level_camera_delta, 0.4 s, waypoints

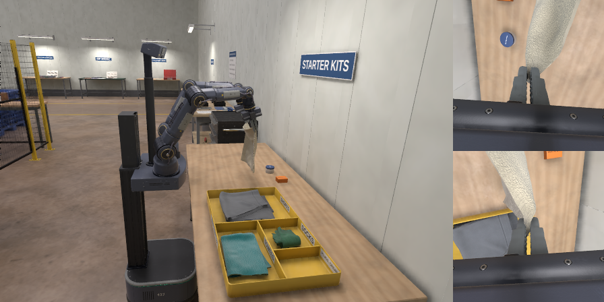R 180 375 1639, 29 95 7, 94 -30 14, 5. L 145 376 1880, 29 96 2, -94 29 -17, 4. Base. Camera 1594, 1 30 95, 100 -2 0

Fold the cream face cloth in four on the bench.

R475520500498500505501 L474522506499489504502 B500500500
